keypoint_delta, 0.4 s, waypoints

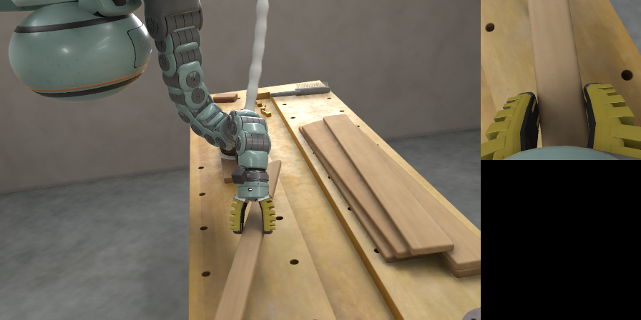R -31 545 881, -10 82 -56, -98 1 18, 45. Camera 644, -4 40 92, 99 11 0

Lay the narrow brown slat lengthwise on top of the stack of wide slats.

R613456569500502504517501494
